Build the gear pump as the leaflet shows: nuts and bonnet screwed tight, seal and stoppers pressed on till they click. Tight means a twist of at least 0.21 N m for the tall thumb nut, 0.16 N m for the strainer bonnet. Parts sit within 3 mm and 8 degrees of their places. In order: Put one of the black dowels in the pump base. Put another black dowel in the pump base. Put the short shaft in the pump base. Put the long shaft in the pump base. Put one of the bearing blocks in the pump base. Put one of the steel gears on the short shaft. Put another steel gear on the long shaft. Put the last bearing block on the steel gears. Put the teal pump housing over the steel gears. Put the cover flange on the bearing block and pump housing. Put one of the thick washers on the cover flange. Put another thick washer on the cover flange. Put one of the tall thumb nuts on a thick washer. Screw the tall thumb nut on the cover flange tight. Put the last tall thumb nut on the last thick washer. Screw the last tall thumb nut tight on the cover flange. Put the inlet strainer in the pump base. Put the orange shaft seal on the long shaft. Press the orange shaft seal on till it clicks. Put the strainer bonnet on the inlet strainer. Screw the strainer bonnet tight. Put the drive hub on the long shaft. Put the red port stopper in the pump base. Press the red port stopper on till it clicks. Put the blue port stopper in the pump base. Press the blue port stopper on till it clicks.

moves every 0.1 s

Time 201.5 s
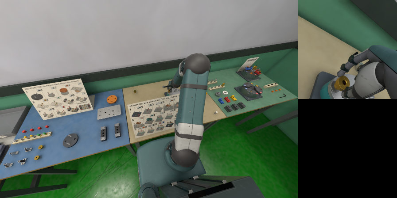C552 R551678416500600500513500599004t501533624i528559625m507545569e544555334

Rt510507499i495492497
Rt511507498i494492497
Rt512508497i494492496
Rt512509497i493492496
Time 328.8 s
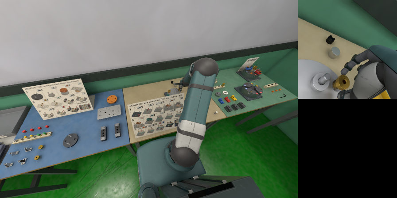C552 R578679422500600500529500596014t504527624i527568625m507544570e556561337

Rt491509500i508492500
Rt502512499i499489498
Rt511515498i493485496
Rt513515498i492485495
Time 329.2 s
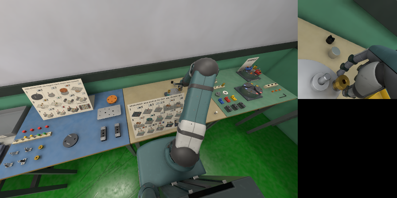C553 R578679422500600500529500596000t501537624i530560625m507544570e556561337

Rt513508499i493489496
Rt513508499i493489496
Rt514509497i493489495
Rt515510497i493488495
Rt517511496i493488495
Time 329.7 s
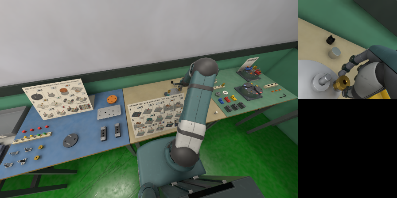C553 R578679422500600500529500596002t501535623i526561625m507544570e556561337

Rt518512496i493488495
Ri494487495
Rt518514496i496486495
hold
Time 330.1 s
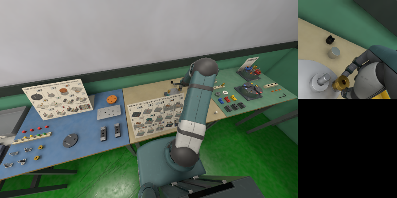C553 R578679422500600500529500596005t504534623i518564625m507544570e556561337

Rt513509498i499490497
R498499499t511498500i499500499
Rt511491501i498507500
hold
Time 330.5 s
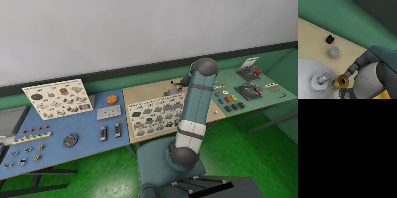C552 R578679422500600500529500596012t511529624i515567625m507544570e556561337

hold
Rt500498500i500502500
Ri501501500
Rt500501500i500499500
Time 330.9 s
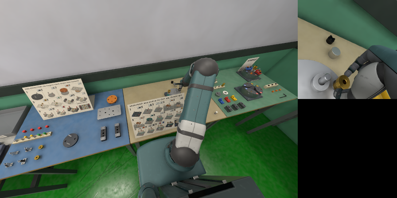C552 R578679422500600500529500596018t515525624i515571625m507544570e556561337

R501500500t500499500i500499500m500500502
Rm499499504
R500500500
R499495500t499496500i500502500
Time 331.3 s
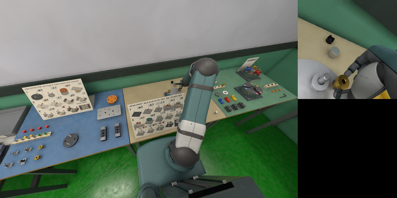C553 R578679422500600500529500596018t516524624i515571625m506543574e556561337

R499486500
R505479496500502501500
R516477488501507502500
R527481480502511504500
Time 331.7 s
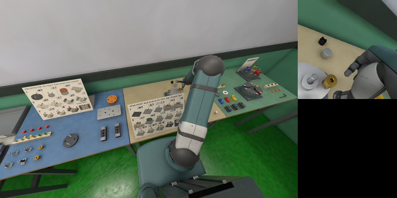C553 R583670419498600501536499593022t515521624i515573625m506543574e556556332

R534488474502515505500
R537494472502516505500
R539497471502516505500
R539500471502516505500
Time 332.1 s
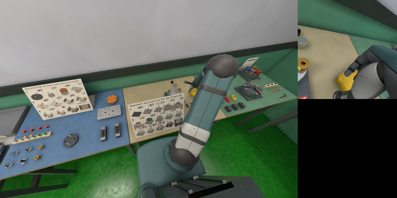C553 R598667407491599506557500582022t515521624i515573625m506543574e562551325

R539502470503516504500
R539502470504516504500
R539503470504517504500
R539504470504516504500
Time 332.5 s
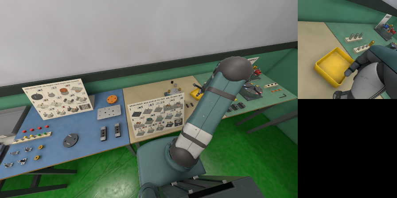C552 R614669395487598515576500565022t515521624i515573625m506543574e568550320

R539506470504516503500
R539506469504516503500
R539507468504516503500
R540509468505516502500
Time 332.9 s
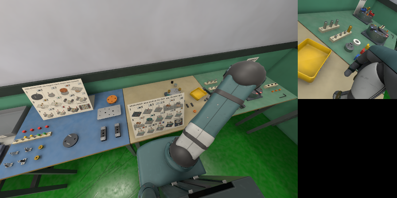C552 R630671382487596525590500544022t515521624i515573625m506543574e576551315

R540510468506516502500
R540512467505516502500
R540514468505516501500
R536517471505514501500
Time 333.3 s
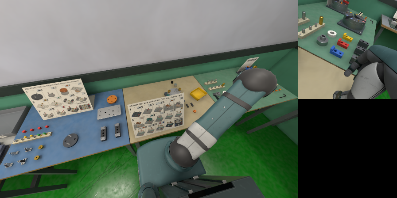C552 R647677369492593535598500521022t515521624i515573625m506543574e585555312

R527519477504511501500
R517516485503507500500
R508508493
hold
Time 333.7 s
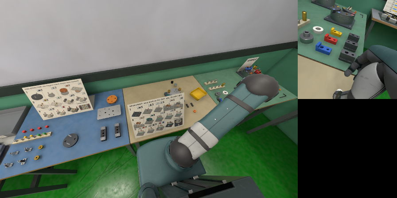C553 R653682365495592539599500513022t515521624i515573625m506543574e591560311

R501500498
hold
hold
Rt500504500i500496500
R501499500
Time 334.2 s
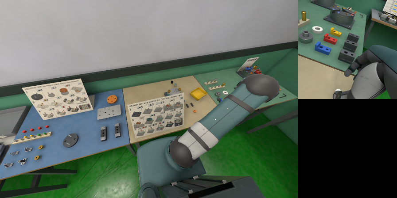C553 R654682364495592539599500513021t515521624i515572625m506543574e591560311

Ri500496500
Rt500503500i500496500
Rt501500500i500499500
Rt501508499i501491498m500500499
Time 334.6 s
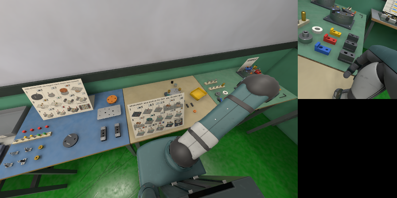C553 R654682364495592539599500513015t515525624i515568625m506543574e591560310

R500503500t500502500i500497500m500501500
R500516500t501511498i502489497m500500498
R499528500t500501500i500499500m500500501
R499528500t499497501i499504501
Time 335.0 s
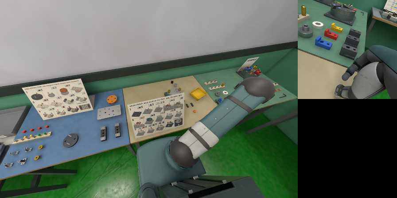C553 R654690364495592539599500513004t516532623i516561624m506543573e594564312

R500519500
R500509499
R500503499
hold
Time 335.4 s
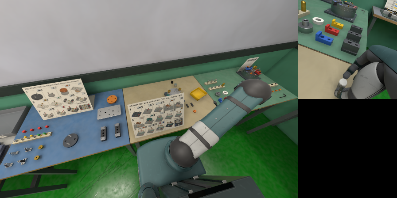C553 R654694364495592539599500513012t515527624i515566625m506543574e596568314

R500500500
Rt500505500i500496500
hold
Rt500505500i500495500
Rt500504500i500495500
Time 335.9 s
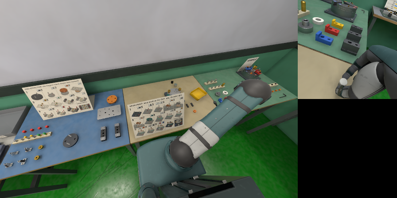C553 R654694364495592539599500513005t515532624i515562625m506543574e596568314

Rt500504500i500495500
Rt500501500i500499500
Rt501504498i501495498m500500499
Rt501508497i501493497m500500497
hold
